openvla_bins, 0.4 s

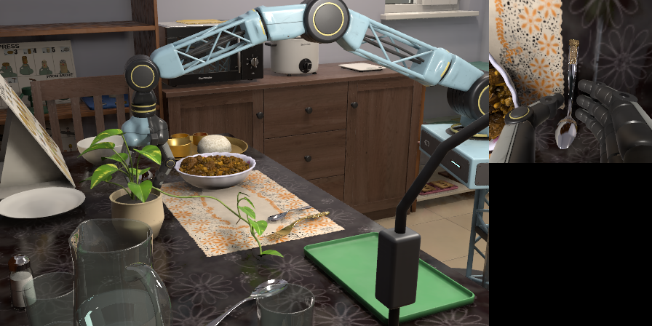R -247 47 1458, 0 95 32, -94 11 -33, 22, tips 0 -24 176, 30 22 178, 0 22 178, -30 21 178. Base. Camera 500, -1 -95 -30

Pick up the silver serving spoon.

128 130 128 128 128 128 31 128 130 128 128 126 128 128 126 128 128 126 128 128 128 128
